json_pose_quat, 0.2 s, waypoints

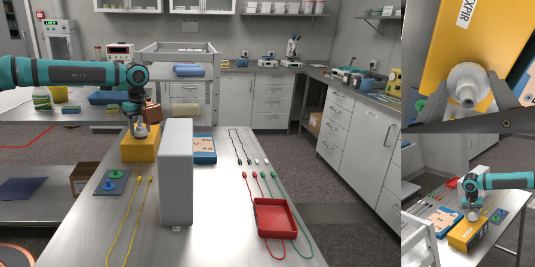R 717 202 994, 0 0 -100, 89 45 0, 57. Base. Camera 789 -829 1398, 15 91 -38, 99 -16 2
{"arm": {"position": [0.717, 0.202, 0.994], "rotation": [0.002, 0.524, 0.852, -0.001], "gripper": 0.057}, "base": [0.000, 0.000, 0.000]}

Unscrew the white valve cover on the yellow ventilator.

{"arm": {"position": [0.717, 0.203, 0.995], "rotation": [0.002, 0.273, 0.962, -0.001], "gripper": 0.048}}
